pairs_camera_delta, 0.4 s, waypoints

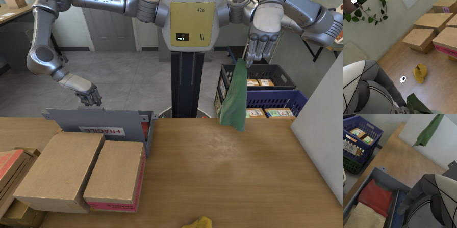R -335 -42 745, 1 72 69, 98 12 -14, 19, tips 14 26 135, 17 76 135, 6 47 81, -11 43 71. L 229 -153 518, 1 72 69, 27 -67 69, 0, tips 17 -42 133, 18 -58 134, 7 -49 68, -11 -46 60. Base. Camera 682, -1 -72 -69

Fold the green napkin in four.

R: position x=+49 y=+11 z=-13 rotation rx=+0.3 ry=+6.2 rz=-0.9 grip=-1 thumb thumb_x=+0 thumb_y=+0 thumb_z=+0 index index_x=-1 index_y=+0 index_z=+0 middle middle_x=+0 middle_y=+0 middle_z=+0 ring ring_x=+0 ring_y=+0 ring_z=+0 | L: position x=+0 y=+0 z=+0 rotation rx=+0.0 ry=+0.1 rz=+0.1 thumb thumb_x=+1 thumb_y=-10 thumb_z=-3 index index_x=+2 index_y=+10 index_z=-4 middle middle_x=+0 middle_y=+0 middle_z=+0 ring ring_x=+0 ring_y=+0 ring_z=+0 | base forward=+0 left=+0 turn_left=+0.0
